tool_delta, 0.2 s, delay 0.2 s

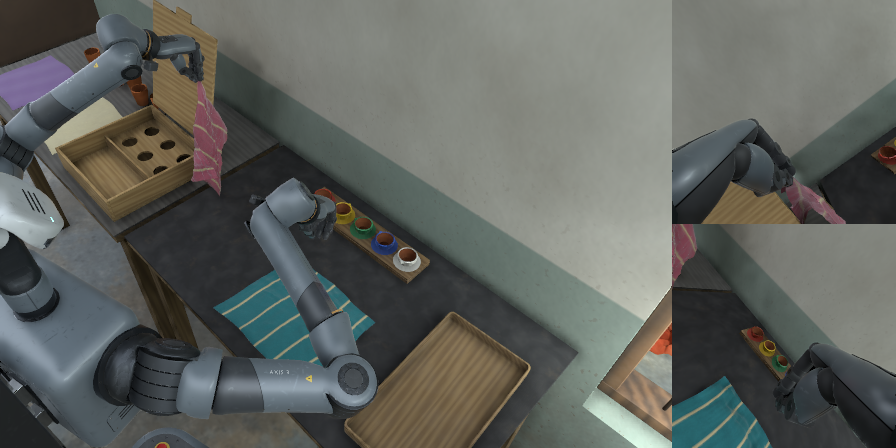R -48 934 848, -1 100 -1, 47 1 88, 0, tips 15 41 121, 24 51 125, 6 50 124, -13 51 121. L -332 736 1180, 21 95 21, -68 30 -67, 0, tips 14 -40 124, 23 -47 124, 6 -48 125, -13 -47 121. Base. Camera 1945, 0 73 68, 100 0 0

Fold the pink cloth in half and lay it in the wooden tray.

R500499500500500500500t500502499i500503500m500500499r500500500 L501501497500500500500t506476490i499511495m500507496r500500500
